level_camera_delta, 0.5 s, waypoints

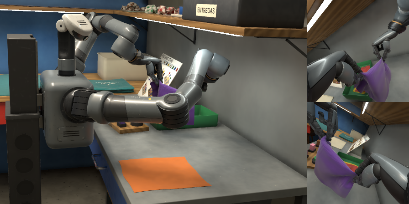R 188 365 1597, -23 95 21, -6 -23 97, 0, tips 17 36 124, 24 50 125, 6 47 125, -14 43 56. L 37 308 1617, 38 92 11, -65 35 -67, 0, tips 18 -36 124, 24 -50 125, 6 -46 124, -14 -43 56. Base. Camera 549, 1 24 97, 100 -5 0

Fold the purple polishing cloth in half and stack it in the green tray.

R520490550512510479500t505534483i498482491m500484490r500500500 L510515530498478495501t503467484i498519491m500514491r500501501 B500500500
